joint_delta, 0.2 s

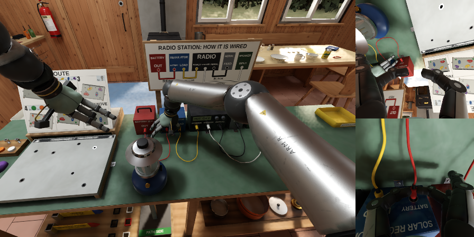R joints 97 -3 -125 47 -52 25 54, 719 0 42, 18 16 -97, -13 98 14, 8, tips 0 -15 129, 23 77 146, 0 10 131, -23 78 145. L joints 138 51 -121 110 -71 17 37, 566 272 278, 32 -11 -94, 36 93 1, 24, tips 0 22 129, 23 -101 131, 0 -20 131, -23 -103 129. Torso joints 697. Base. Camera 140 -6 614, 77 -7 -64, -9 -100 0

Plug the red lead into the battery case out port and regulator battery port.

R494481484461504529479492t500512493i500500499m500484490r500500501 L499500499498501500498501t500500500i500497497m500500500r500501501 B500500500
